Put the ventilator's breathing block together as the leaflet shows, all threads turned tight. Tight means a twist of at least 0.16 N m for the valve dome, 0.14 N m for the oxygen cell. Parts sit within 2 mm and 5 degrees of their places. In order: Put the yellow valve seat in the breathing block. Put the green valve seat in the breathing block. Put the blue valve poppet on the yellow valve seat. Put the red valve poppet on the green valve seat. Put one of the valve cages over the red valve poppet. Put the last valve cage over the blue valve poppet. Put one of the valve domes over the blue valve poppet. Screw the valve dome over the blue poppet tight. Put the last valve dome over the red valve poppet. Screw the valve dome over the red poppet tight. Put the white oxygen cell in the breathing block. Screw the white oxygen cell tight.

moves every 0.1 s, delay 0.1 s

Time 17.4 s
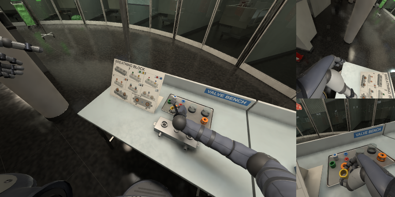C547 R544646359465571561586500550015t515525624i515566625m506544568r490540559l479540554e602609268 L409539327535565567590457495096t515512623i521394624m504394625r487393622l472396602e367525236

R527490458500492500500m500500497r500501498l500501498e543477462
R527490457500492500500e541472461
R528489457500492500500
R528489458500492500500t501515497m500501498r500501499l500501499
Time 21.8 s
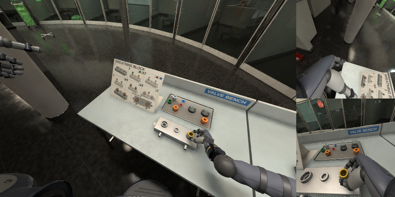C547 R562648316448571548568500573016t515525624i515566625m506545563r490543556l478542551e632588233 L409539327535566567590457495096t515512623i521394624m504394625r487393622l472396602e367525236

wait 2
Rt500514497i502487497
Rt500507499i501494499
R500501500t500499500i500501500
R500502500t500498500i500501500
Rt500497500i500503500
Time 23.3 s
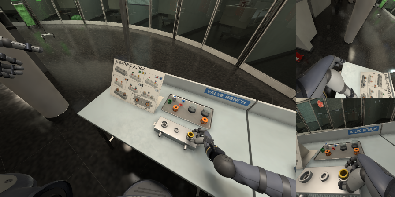C547 R562649316448571548568500573030t515516624i515578626m506544572r490541562l478540556e632588233 L409539327535566567590457495096t515512623i521394624m504394625r487393622l472396602e367525236

R500499500
Rm500500501r500500502l501500502
R500493502500498499500
R499483504499497497500
R497481511498494494500r500499501
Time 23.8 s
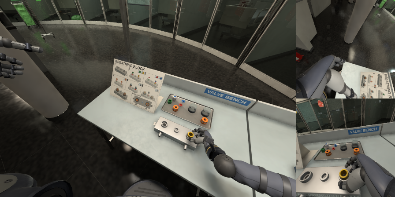C547 R562647317448571547567500574030t515516624i515578626m506544574r490541565l479540559e632587233 L409539327535566567590457495096t515512623i521394624m504394625r487393622l472396602e367525236

R494485521497490491500
R491491533496488489500
R488496542496488488500
R487499545496488488500e487506543
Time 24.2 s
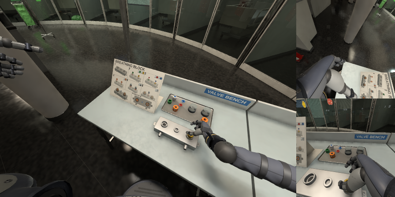C547 R559641325452579538557496582030t515516624i515578626m506544574r490540566l479540559e631586241 L409539327535565567590457495096t515512623i521394624m504394625r487393622l472396602e367525236

R488501543496488488500
R488501541496488488500
R488501540496488488500
R488501540496488488500
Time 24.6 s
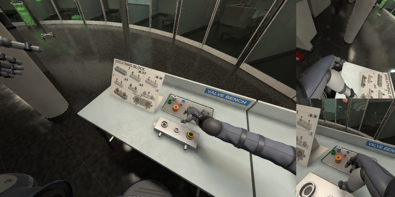C547 R554642344461589524540492592030t515516624i515578626m506544574r490540566l479540559e625588259 L409539327535566567590457495096t515512623i521394624m504394625r487393622l472396602e368525236

R488502540496488488500e478491541
R488502540496488488500
R488502541496488488500
R487502543497488488500
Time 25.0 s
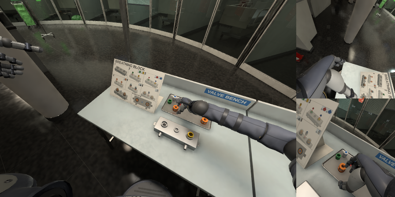C547 R549643363476597511518494598030t515516624i515578626m506544574r490540566l479540559e612584281 L409539327535566567590457495096t515512623i521394624m504394625r487393622l472396602e367525236

R486503545497489489500
R488506541497489489500
R492508534497489489500
R496509523498491491500e472493520
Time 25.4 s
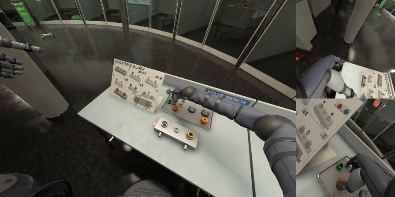C547 R544645379490599503502497600030t515516624i515578626m506544574r490540566l479540559e599581292 L409539327535566567590457495096t515512623i521394624m504394625r487393622l472396602e368525236

R500510513499494494500
R502507506499497496500
hold
hold
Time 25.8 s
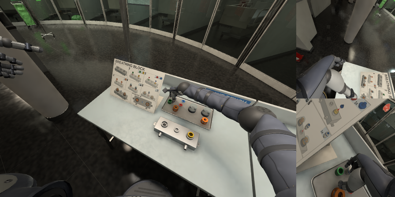C547 R543649387500600499492501600030t515516624i515578626m506544574r490540566l479540559e590580298 L409539327535566567590457495096t515512623i521394624m504394625r487393622l472396602e368525236

hold
hold
R499507505
R499513511
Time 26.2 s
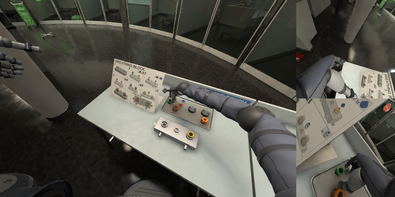C547 R543650388500600500492500600030t515516624i515578626m506544574r490540566l479540559e589580299 L409539327535566567590457495096t515512623i521394624m504394625r487393622l472396602e367525236

R498516511
R499516508
R499514504
R500511501501500500500
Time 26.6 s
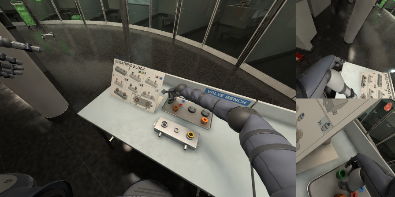C547 R543656391500600499492501600030t515516624i515578626m506544574r490540566l479540559e584583300 L409539327535566567590457495096t515512623i521394624m504394625r487393622l472396602e368525236

R500506500
hold
hold
Rt500504500i500495500
Rt500505500
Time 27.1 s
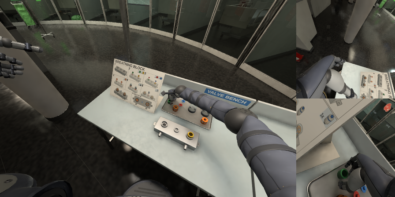C547 R543658391500600500492500600030t515516624i515578626m506544574r490540566l479540559e582585300 L409539327535566567590457495096t515512623i521394624m504394625r487393622l472396602e368525236

Rt500505500i500494500
Rt500504500i500494500
Rt500504500i500494500
Rt500504500i500494500
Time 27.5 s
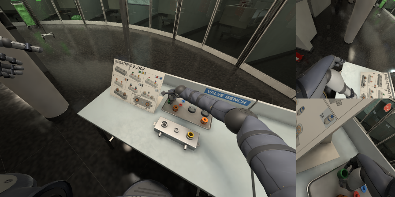C547 R543658391500600500492500600020t515522625i515569626m506544574r490540566l479540559e582585300 L409539327535566567590457495096t515512623i521394624m504394625r487393622l472396602e367525236

Rt500505500i500494500
Rt500501500i500498500
Rt500505499i501494498m500500499r500500499
Rt501511497i502489496m500500497r500500497l500500498
R500498499t501515496i502485495
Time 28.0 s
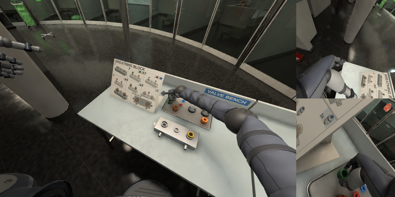C547 R543658391500600500492500600017t515523625i515566625m506544574r490540566l479540559e582585300 L409539327535566567590457495096t515512623i521394624m504394625r487393622l472396602e368525236

R500488497500501500500i502487496m500500497r500500497l501500497
R499478492500503500500t501515497i501487497m500500497r500500497
R495474478500508500500m500500497l501501498
R490476462500511500500m500500497r500500497l500500498e527490492
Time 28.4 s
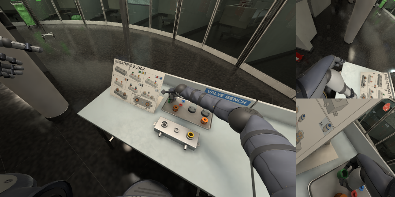C547 R542652388500600500495500600015t515525624i515566625m507544570r490540562l479540556e588582298 L409539327535566567590457495096t515512623i521394624m504394625r487393622l472396602e368525236

R488480454500512500500e526493489
R488485451499511500500i502485496m500500497r500501497l500500498e520498490
R487489449499511500500e515503490
R487489449499512500500m500500497r500501497l500501498e510502493
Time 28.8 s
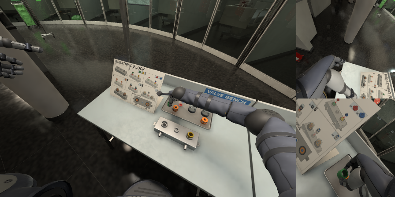C547 R538644371500600501511499599015t515525624i515566625m507544567r490540560l479540554e596580295 L409539327535565567590457495096t515512623i521394624m504394625r487393622l472396602e367525236

R487489449499512500500e506503495
R487490449499511500500m500501498r500501498l500501498e501505497
R487493450499511500500e498508498
R488497455499511500500e495510499
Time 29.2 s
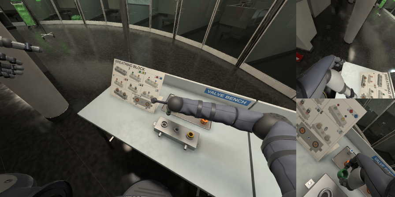C547 R532639349500600501528499596015t515525624i515566625m507544564r490541557l478541552e600582292 L409539327535566567590457495096t515512623i521394624m504394625r487393622l472396602e367525236

R492505469499509500500m500500499r500502499e492511500
R496511484499506499500
hold
R499503499499501500500
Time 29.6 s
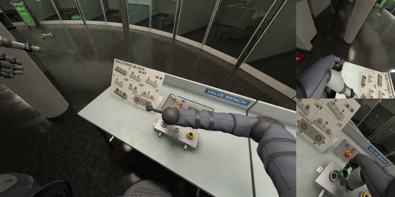C547 R529640335500600501540499591016t515525624i515566625m507545563r490543556l478541551e597586292 L409539327535565567590457495096t515512623i521394624m504394625r487393622l472396602e368525236

hold
hold
hold
R499500500
R497502501
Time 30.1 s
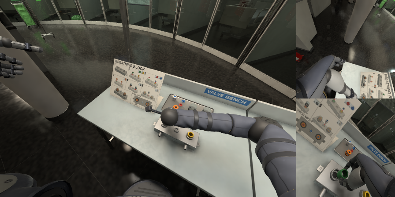C547 R529641335500600500541500591015t515525624i515566625m507545563r490543556l478541551e597586292 L409539327535566567590457495096t515512623i521394624m504394625r487393622l472396602e368525236

R496503502
R496502501
R496502501
R496503501
